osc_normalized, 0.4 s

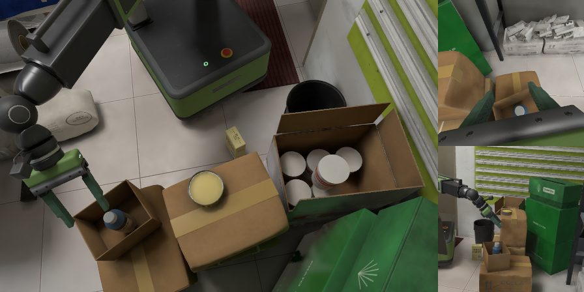R 618 -581 553, 68 -6 -73, -10 -100 0, 73. Camera 881 -348 1206, -34 16 -93, 52 85 -5

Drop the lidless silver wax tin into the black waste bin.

[0.302, 0.366, 0.139, -0.024, -0.187, -0.073, -0.95]
